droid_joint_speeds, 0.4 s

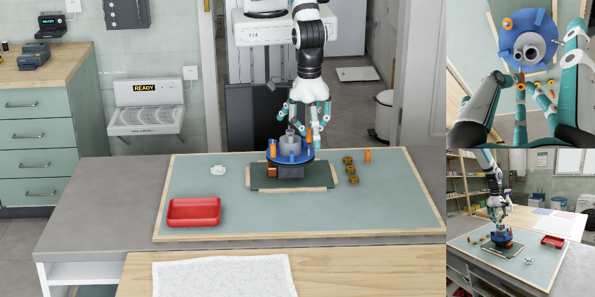R joints -5 38 100 0 41 -104, 606 53 163, 1 0 -100, -33 94 0, 11, tips 0 -13 147, 101 -33 139, 8 11 146, -8 11 147, -101 -33 139. Torso joints 834. Base. Camera 2062 -191 849, -90 1 -44, 4 100 -6

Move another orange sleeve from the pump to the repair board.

[-0.19, -0.13, 0.01, 0.00, 0.13, 0.29, 1.00, 0.000, 0.000, 0.000, -0.008, 0.003, 0.005, 0.000, 0.000, 0.000, 0.000, 0.000, 0.000, 0.016, 0.005, 0.008, 0.000, 0.000, 0.000, 0.000]
